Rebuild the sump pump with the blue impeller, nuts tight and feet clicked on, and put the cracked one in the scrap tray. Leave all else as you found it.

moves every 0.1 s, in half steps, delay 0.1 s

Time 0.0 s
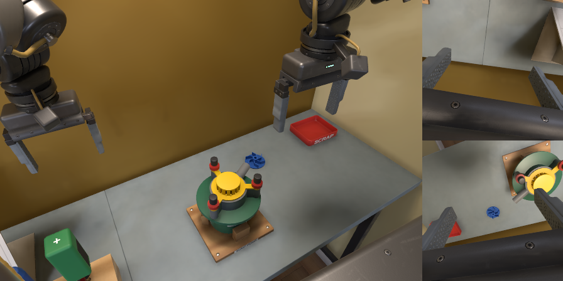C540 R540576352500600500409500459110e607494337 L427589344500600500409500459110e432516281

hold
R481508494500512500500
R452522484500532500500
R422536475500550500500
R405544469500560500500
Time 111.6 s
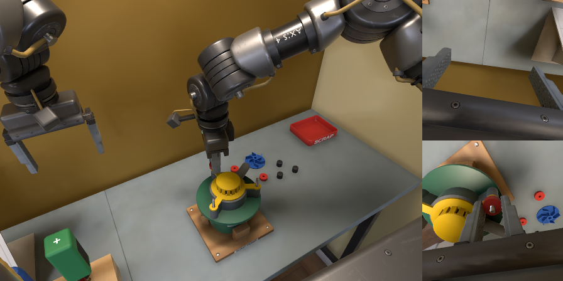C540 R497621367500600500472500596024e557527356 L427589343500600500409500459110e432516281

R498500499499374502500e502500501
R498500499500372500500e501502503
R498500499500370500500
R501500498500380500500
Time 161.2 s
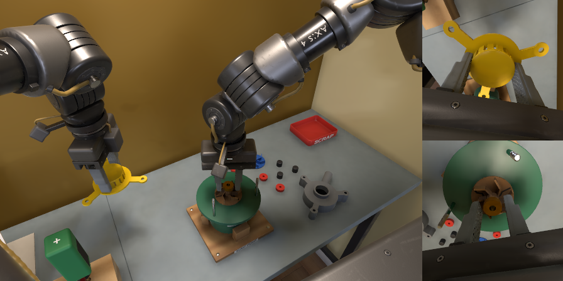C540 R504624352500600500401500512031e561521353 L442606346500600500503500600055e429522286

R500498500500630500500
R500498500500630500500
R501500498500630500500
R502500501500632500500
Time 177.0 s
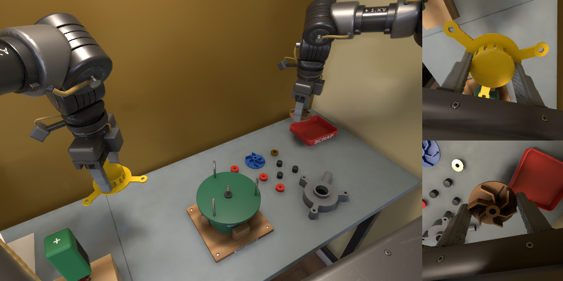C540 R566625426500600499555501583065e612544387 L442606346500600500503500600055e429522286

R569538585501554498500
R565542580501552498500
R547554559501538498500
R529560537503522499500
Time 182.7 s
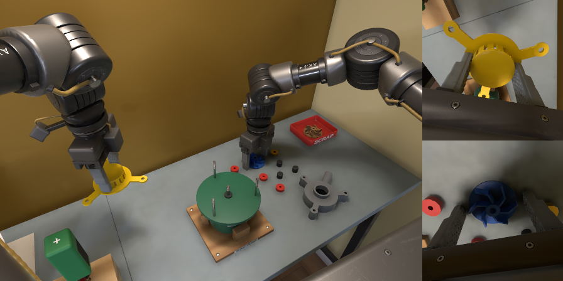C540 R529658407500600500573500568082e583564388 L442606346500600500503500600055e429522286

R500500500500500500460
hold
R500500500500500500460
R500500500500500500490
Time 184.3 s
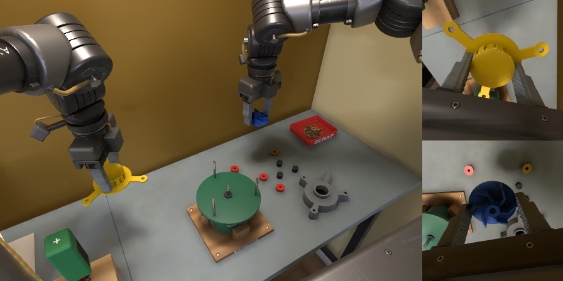C540 R526609401500600500579500561063e583531376 L442606346500600500503500600055e429522286

R457484398500510500500
R454494394500510500500
R454498394498510499500
R453500396498508499500
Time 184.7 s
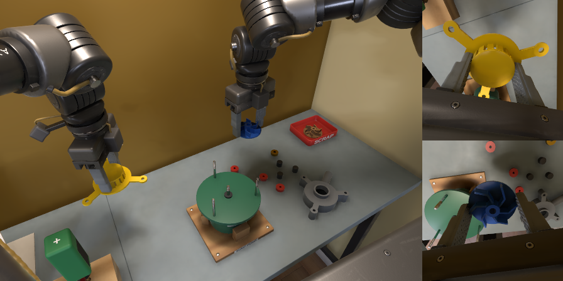C540 R517606381500600501583500555063e579525369 L442606346500600500503500600055e429522286

R452500393497508501500e459488470
R452500393499510502500e456480459
R460516404500510500500
R469546425500506500500
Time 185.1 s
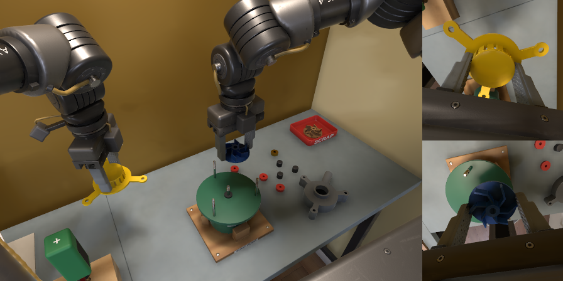C540 R508606360500600500587500550063e571523363 L442606346500600500503500600055e429522286

R481568457
R492574482499502502500
R497556496
R503528499
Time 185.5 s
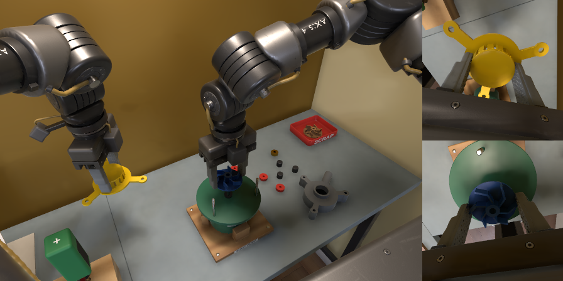C540 R504619352500600500588500548063e564529363 L442606346500600500503500600055e429522286

hold
R500498500
hold
hold
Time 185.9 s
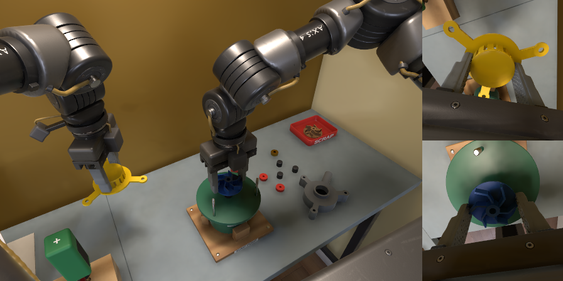C540 R504621352500600500588500548063e563531365 L442606346500600500503500600055e429522286

R501504503
R499508502
R500510500
R500512500
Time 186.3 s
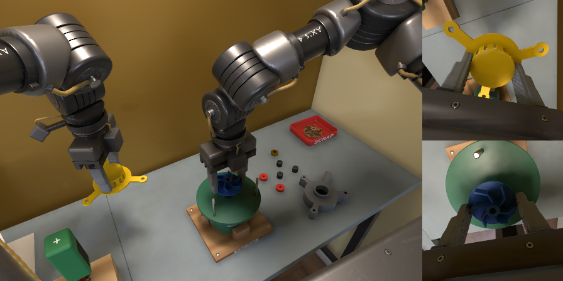C540 R504622353500600500588500548063e563532365 L442606346500600500503500600055e429522286

R500512500
R500512500
R500512500500500500500
R500512500
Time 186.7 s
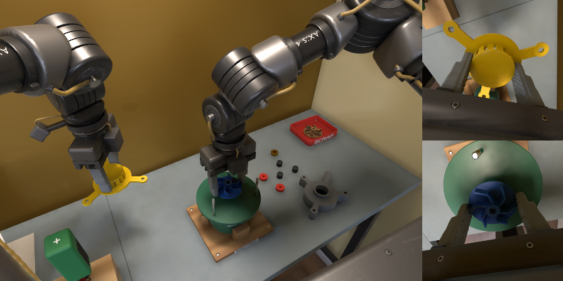C540 R504624352500600500588500548063e562533366 L442606346500600500503500600055e429522286

R500512500
R500512500
R500512500
R500514500
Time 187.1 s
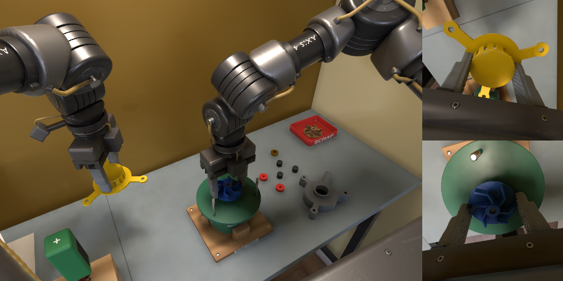C540 R504626353500600500588500548063e562535366 L442606346500600500503500600055e429522286

R500520500
R500500500
hold
hold
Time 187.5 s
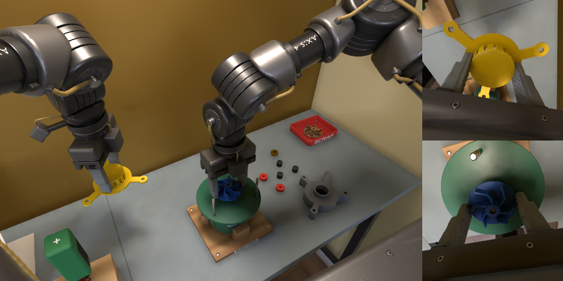C540 R504626353500600500588500548063e562535366 L442606346500600500503500600055e429522286

hold
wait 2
R500502500
R499504502
hold
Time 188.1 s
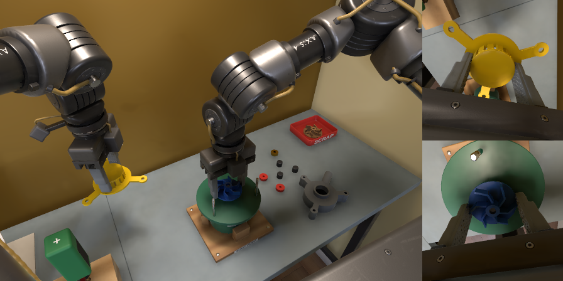C540 R504626353500600500588500548063e562535366 L442606346500600500503500600055e429522286

hold
R498504499
hold
R501504498
hold
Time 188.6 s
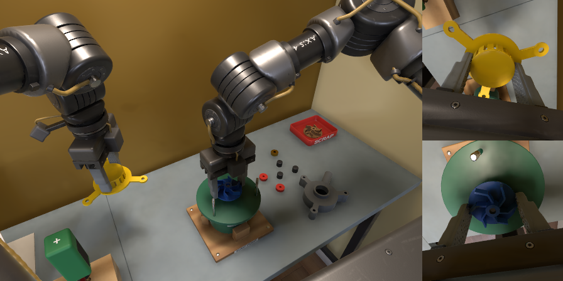C540 R504626353500600500588500547063e562535366 L442606346500600500503500600055e429522286

hold
R502504501
hold
R501504503
R499504502
R497504501
hold
R500504500
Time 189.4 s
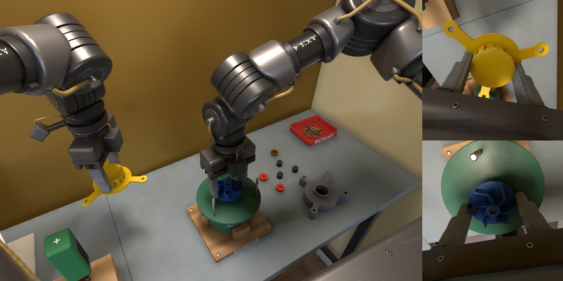C540 R504626353500600500588500548063e562535366 L442606346500600500503500600055e429522286

R500506500
R500510500
R500512500
R500516500
R500520500
R499500502
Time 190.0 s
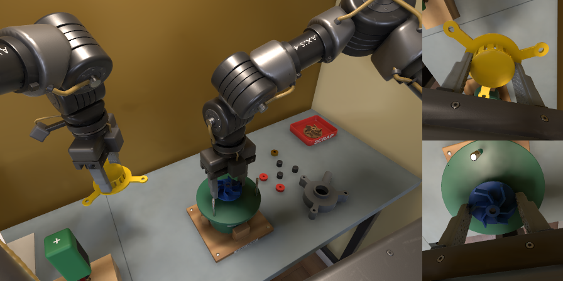C540 R504626353500600500588500548063e562535366 L442606346500600500503500600055e429522286

hold
hold
hold
hold
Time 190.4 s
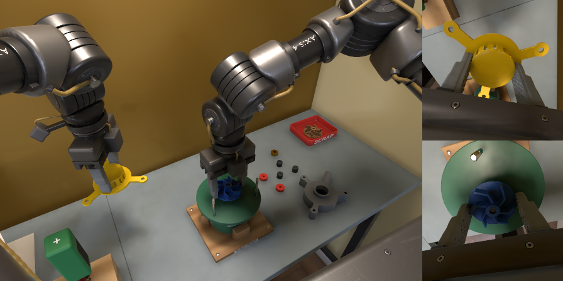C540 R504626353500600500588500548063e562535366 L442606346500600500503500600055e429522286

hold
R500502500
hold
R499504502
R498504499
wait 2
R501504498
hold
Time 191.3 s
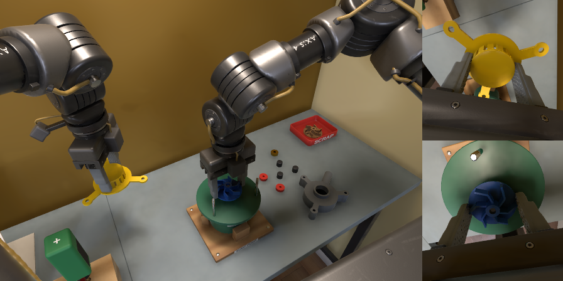C540 R504626352500600500588500547063e561535366 L442606346500600500503500600055e429522286

R503504499
hold
R502504501
R501504503
R499504502
hold
R498504499
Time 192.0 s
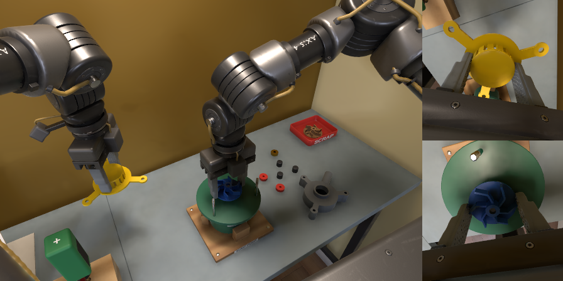C540 R504626353500600500588500548063e562535366 L442606346500600500503500600055e429522286

hold
R499504497
R502504497
R503504499
hold
R503504504
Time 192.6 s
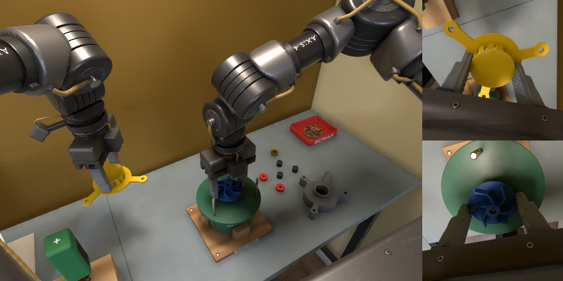C540 R504626352500600500588500548063e562535366 L442606346500600500503500600055e429522286

hold
R500504504
R496502503
R496500500
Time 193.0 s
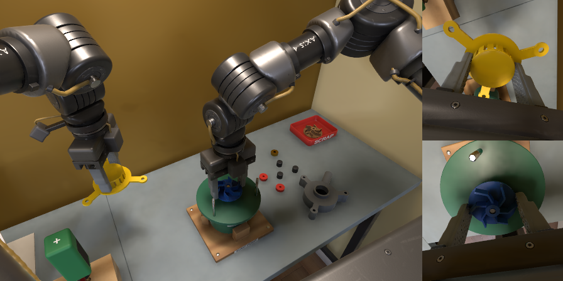C540 R504626353500600500588500548063e562536367 L442606346500600500503500600055e429522286

R497500498
R497500496
R502500497
hold
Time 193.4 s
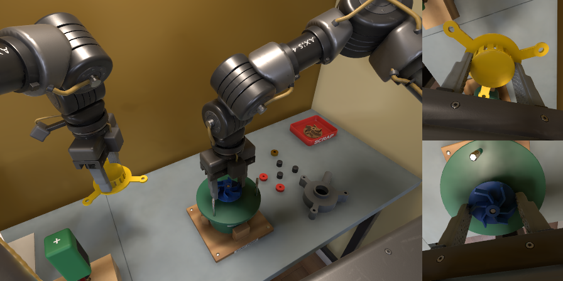C540 R504627352500600500588500547063e561536366 L442606346500600500503500600055e429522286

R500498500
R499500502
R499502502
R500506500
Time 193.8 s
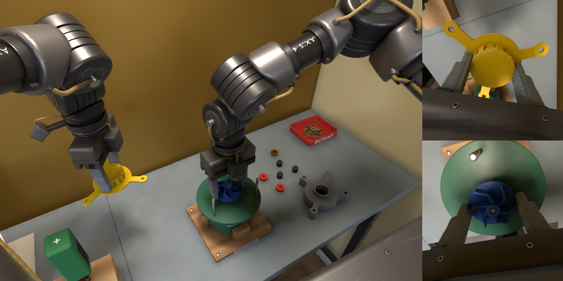C540 R504627352500600500588500548063e561536367 L442606346500600500503500600055e429522286

R500508500
R500510500
R500510500
R500510500
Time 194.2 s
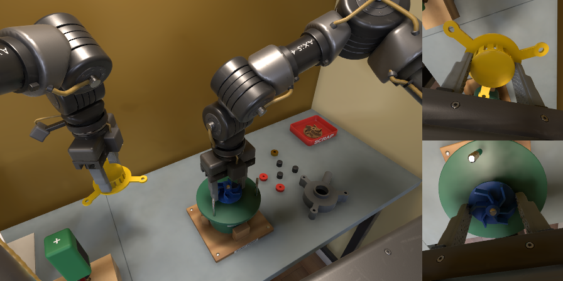C540 R504628352500600500588500548063e561537367 L442606346500600500503500600055e429522286

R500510500
R500508500
hold
hold
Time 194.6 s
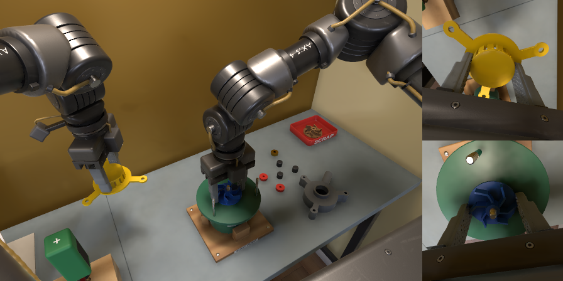C540 R504630352500600500588500548063e561538367 L442606346500600500503500600055e429522286

R500502500500500500513
hold
hold
R500502500
R500486500
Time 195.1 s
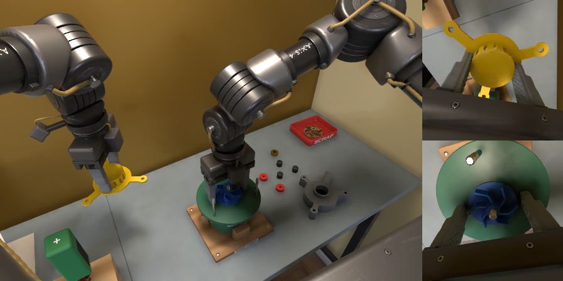C540 R504630353500600500588500548076e561538368 L442606346500600500503500600055e429522286

R501452498
R500416500
R502392501
R510396515500490500500
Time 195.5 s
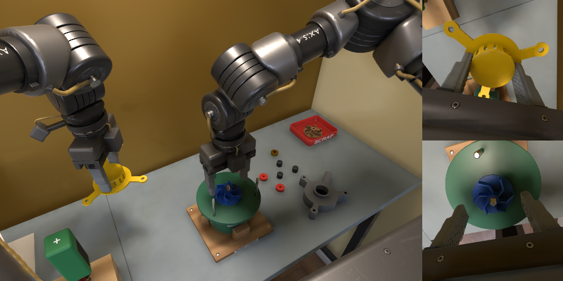C540 R504619353500600500588500547076e563533366 L442606346500600500503500600055e429522286

R532424545500468500500e548444488
R551460577500448500500
R564486598498436499500
R566498604500432500500
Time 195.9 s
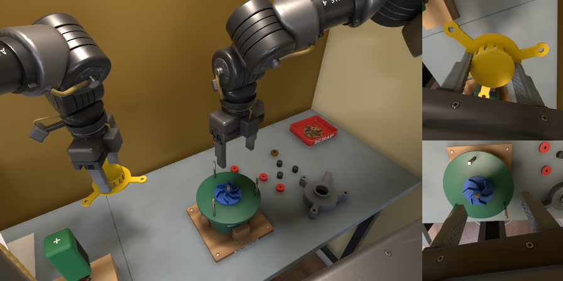C540 R511606362500600500574500567076e572522363 L442606346500600500503500600055e429522286

R567500605500430500500
R567500602500430500500
R566500599501430498500
R565502601502430501500
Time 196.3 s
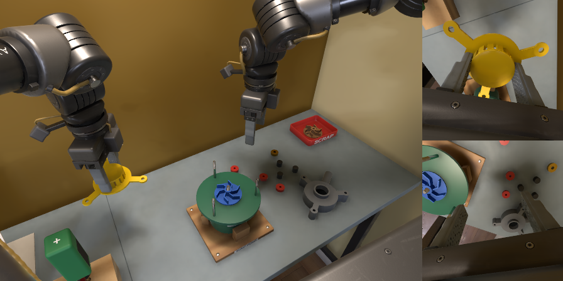C540 R524606383500600499536501593076e584521368 L442606346500600500503500600055e429522286

R565508601502428501500
R562520597500426500500e534520526
R557544590501424498500e529544542
R547570575500426500500e527568554
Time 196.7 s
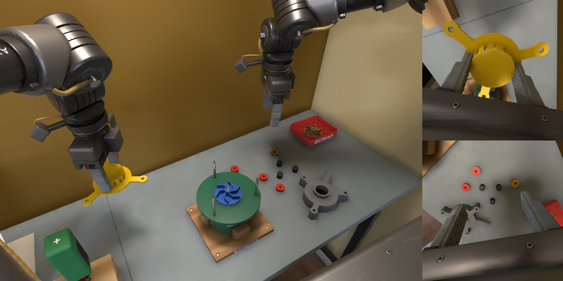C540 R537609402500600499487501599076e591521371 L442606346500600500503500600055e429522286

R534596554502430501500e521578556
R522610531502440501500e514582552
R509616512503450499500e505580544
R503612502501458498500
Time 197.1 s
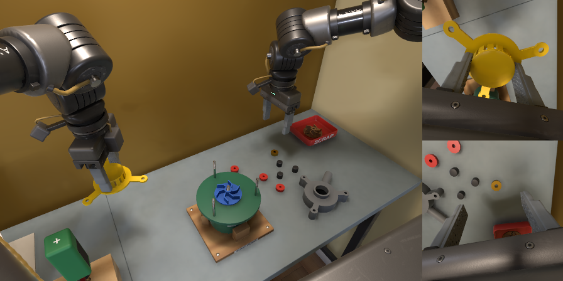C540 R543628412500600500446500584076e596536382 L442606346500600500503500600055e429522286

R498596499500466500500e494566527
R498570499500476500500e500554521
R500536500502488501500e504534514
hold
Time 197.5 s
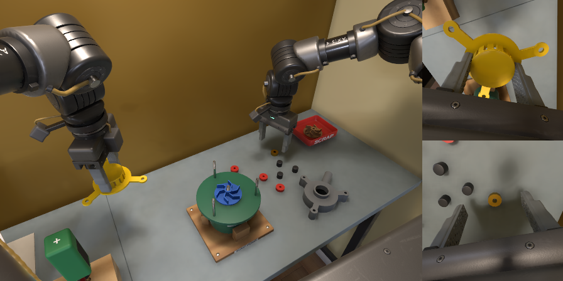C540 R543645412500600500429501570076e595549388 L442606346500600500503500600055e429522286

hold
R500498500500500500500
R500498500
R500500500500500500462
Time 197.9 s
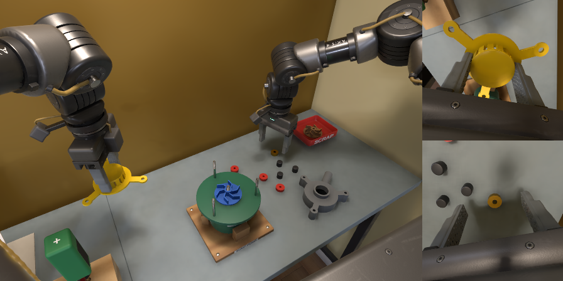C540 R543645412500600500428500570076e595551388 L442606346500600500503500600055e429522286

R503506502
R508514507
R510522510
R512524511
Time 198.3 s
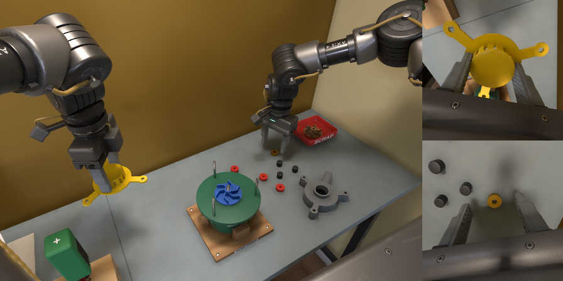C540 R544647413500600500428500570054e596552389 L442606346500600500503500600055e429522286

R510528510
R508530509
R504534505
R503536504
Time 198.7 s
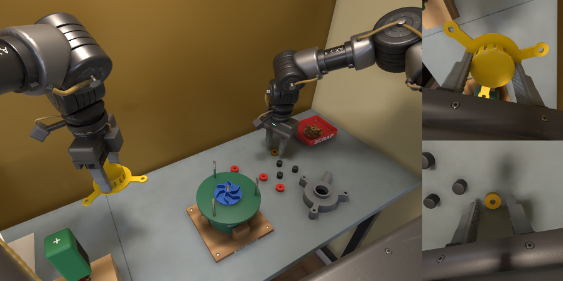C540 R546653415500600500428500570038e596555390 L442606346500600500503500600055e429522286

R502528501
R500512500
hold
hold
